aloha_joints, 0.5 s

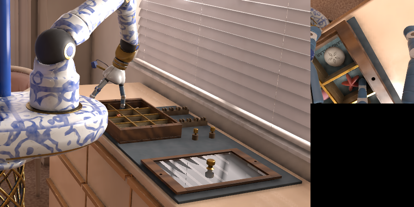R joints -33 58 17 80 8 50 8, 374 429 61, -32 18 -93, 84 51 -19, 142, tips 0 -82 146, 71 41 147, -71 41 147. Torso joints 539. Base. Camera -324 -1386 614, 44 86 -27, 90 -44 7
[-0.578, 1.015, 0.305, 1.397, 0.137, 0.867, 0.143, 1.00, 0.000, -0.082, 0.146, 0.071, 0.041, 0.147, -0.071, 0.041, 0.147, 0.539, 0.000, 0.000, 0.000]

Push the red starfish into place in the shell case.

[-0.571, 0.997, 0.307, 1.420, 0.138, 0.863, 0.141, 1.00, 0.000, -0.082, 0.146, 0.071, 0.041, 0.146, -0.071, 0.041, 0.147, 0.539, 0.000, 0.000, 0.000]
